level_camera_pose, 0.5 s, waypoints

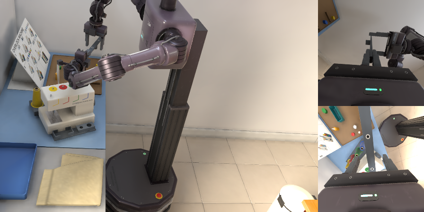R -186 902 1610, 0 100 0, 97 0 -23, 70. L -205 902 1525, 22 1 98, 1 -100 0, 7. Base. Camera 1282, 11 61 79, 98 -18 0
R454725653500600500597500477070 L449726631522501598501400500007 B500500500

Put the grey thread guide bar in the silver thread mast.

L449725631522501598500400500000
